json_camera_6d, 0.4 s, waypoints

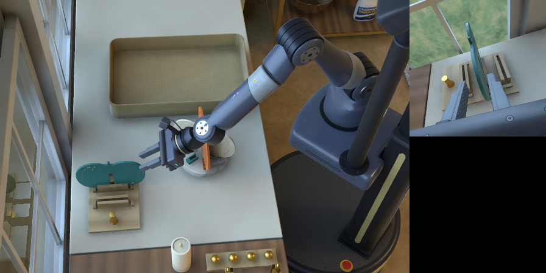R -172 69 1777, -82 38 42, -10 -83 56, 32. Base. Camera 1673, 2 -56 -83
{"arm": {"position": [-0.172, 0.069, 1.777], "rotation": [-0.560, -0.417, -0.716, -0.098, -0.825, 0.556], "gripper": 0.032}, "base": [0.000, 0.000, 0.000]}

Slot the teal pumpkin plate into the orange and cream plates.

{"arm": {"position": [-0.206, 0.083, 1.795], "rotation": [-0.561, -0.415, -0.716, -0.099, -0.826, 0.556], "gripper": 0.032}, "base": [0.000, 0.000, 0.000]}
